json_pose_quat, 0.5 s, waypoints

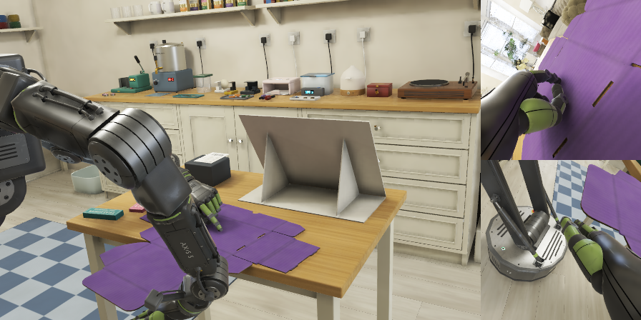R 159 -403 725, -23 0 -97, -3 100 1, 31, tips 55 104 74, 27 145 95, 5 153 102, -18 145 97, -39 121 88. L 505 -133 792, 26 -34 -90, 15 94 -31, 0, tips 33 -78 94, 28 -113 120, 5 -40 64, -10 -38 59, -22 -38 54. Base. Camera -178 -1097 1335, 61 74 -29, 75 -66 -8
{"right": {"position": [0.159, -0.403, 0.725], "rotation": [0.115, 0.015, -0.993, -0.001], "gripper": 0.031, "thumb": [0.055, 0.104, 0.074], "index": [0.027, 0.145, 0.095], "middle": [0.005, 0.153, 0.102], "ring": [-0.018, 0.145, 0.097], "little": [-0.039, 0.121, 0.088]}, "left": {"position": [0.505, -0.133, 0.792], "rotation": [0.141, 0.052, 0.974, -0.168], "gripper": 0.000, "thumb": [0.033, -0.078, 0.094], "index": [0.028, -0.113, 0.120], "middle": [0.005, -0.040, 0.064], "ring": [-0.010, -0.038, 0.059], "little": [-0.022, -0.038, 0.054]}, "base": [0.000, 0.000, 0.000]}

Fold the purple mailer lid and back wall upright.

{"right": {"position": [0.155, -0.403, 0.780], "gripper": 0.030, "little": [-0.040, 0.122, 0.085]}, "left": {"position": [0.504, -0.132, 0.786], "rotation": [0.142, 0.054, 0.976, -0.157], "index": [0.030, -0.103, 0.123], "little": [-0.022, -0.037, 0.054]}}
